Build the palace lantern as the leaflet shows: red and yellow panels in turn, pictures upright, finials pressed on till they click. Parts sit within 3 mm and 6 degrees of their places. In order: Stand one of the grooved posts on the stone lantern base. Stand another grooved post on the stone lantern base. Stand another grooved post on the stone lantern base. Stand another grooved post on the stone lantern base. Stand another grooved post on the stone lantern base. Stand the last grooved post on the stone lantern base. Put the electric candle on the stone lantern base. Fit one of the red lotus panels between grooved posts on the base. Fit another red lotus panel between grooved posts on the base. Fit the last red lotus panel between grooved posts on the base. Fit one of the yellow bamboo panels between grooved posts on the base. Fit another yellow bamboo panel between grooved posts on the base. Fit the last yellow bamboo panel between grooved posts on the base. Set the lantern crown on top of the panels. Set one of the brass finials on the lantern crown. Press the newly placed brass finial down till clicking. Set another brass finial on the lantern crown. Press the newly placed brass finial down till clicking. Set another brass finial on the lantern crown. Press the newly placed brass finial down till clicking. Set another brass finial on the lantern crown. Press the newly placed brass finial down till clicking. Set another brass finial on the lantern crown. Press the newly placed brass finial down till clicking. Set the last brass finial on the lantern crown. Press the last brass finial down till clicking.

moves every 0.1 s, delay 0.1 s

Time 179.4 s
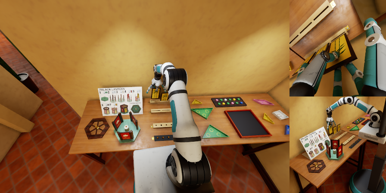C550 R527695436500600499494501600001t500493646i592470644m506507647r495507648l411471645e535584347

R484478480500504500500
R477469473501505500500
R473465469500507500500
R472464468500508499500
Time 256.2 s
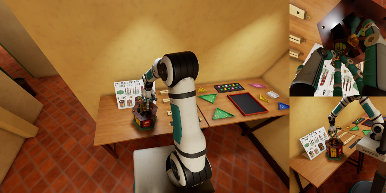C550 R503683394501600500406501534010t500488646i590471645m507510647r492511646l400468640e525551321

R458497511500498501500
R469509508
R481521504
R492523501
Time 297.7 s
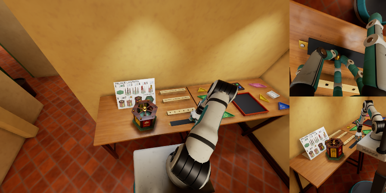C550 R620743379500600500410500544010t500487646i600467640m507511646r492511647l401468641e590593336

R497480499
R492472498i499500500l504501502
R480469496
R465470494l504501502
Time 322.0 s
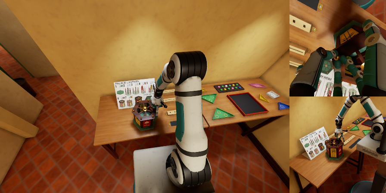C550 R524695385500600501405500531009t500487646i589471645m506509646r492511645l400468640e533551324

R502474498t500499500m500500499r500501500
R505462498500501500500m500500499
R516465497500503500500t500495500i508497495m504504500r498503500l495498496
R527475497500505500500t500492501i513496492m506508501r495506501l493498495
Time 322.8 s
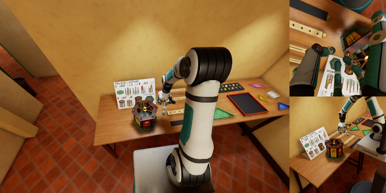C550 R540679383500600500410500543033t500475647i606466635m514519646r486520646l391465633e542543312

R543498494500511500500m502503500
R536498495500509499500i502499498l497499497
R527499496500506499500
R520499497500504500500
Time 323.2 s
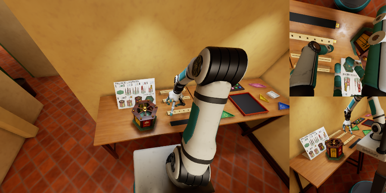C550 R558678381500600500418500558044t500470646i611464631m517524646r482524646l388464630e548542311

R511499498i501500499
hold
hold
Ri502500498
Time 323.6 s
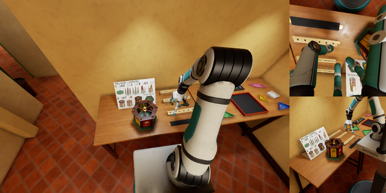C550 R564678380499600500421500561045t500470646i612464630m518524646r482525646l387463629e551542311

hold
hold
Ri503499497
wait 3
Ri502499498
hold
Ri501499499
hold
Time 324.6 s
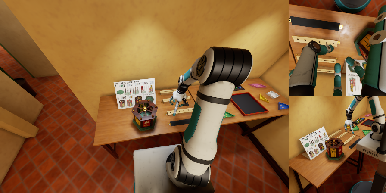C550 R564678381500600500421500561045t500470646i613463629m518524646r482525646l387463629e551542311

R500499498
hold
hold
hold
hold
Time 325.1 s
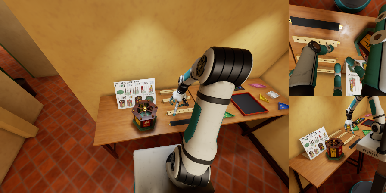C550 R564678380500600500421500561045t500470646i613463629m518524646r482525646l387463629e551542310

hold
hold
hold
hold
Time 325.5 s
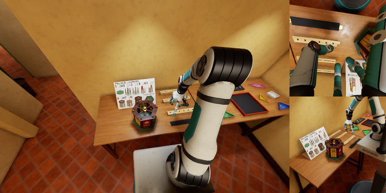C550 R564678380500600500421500561045t500470646i613463629m518524646r482525646l387463629e551542310

done
